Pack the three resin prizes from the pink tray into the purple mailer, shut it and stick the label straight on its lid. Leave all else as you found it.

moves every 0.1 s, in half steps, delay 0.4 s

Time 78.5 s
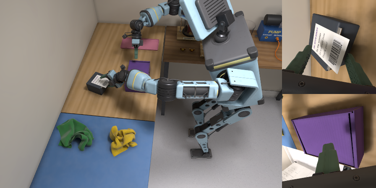C553 R483770530496582443506557582000e549719604 L432782488429562534556579473062e525721422

L496504501500500500500
hold
hold
hold
hold
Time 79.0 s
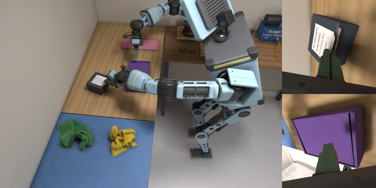C553 R483770530496582443506557582000e549719604 L432782488429562534556579473000e525721421

L503484500503500506500
L508468497504500510500
L523450497507498515500
L533436498510496521500
L551442505509492520500
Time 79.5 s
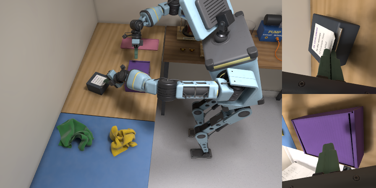C553 R483770530496582443506557582000e549719604 L432782488429561534555579473000e525721422

L574460513504486513500
L589472523503482508500e504494484
L595480526503482506500e500490503
L597486530501482504500e497492517
L594490533501482504500e493494535
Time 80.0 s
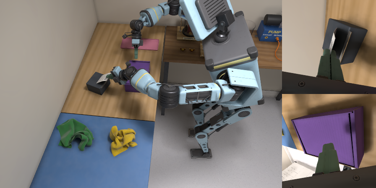C553 R483770530496582443506557582000e549719604 L440769488420548535544588481000e527720409

L594498538500482503500e491498550
L594504544500484503500e490502562
L587504548500486503500
L583510550499486501500
L567510543499488501500e498500576
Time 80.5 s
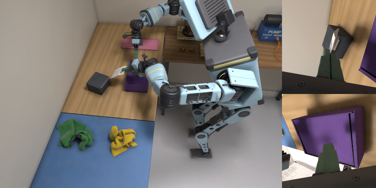C553 R483770530496582443506557582000e549719604 L465763496412542523541591490000e527718410

L547510532499492501500e504484565
L524504518e505480538
L509502506
hold
L500502500
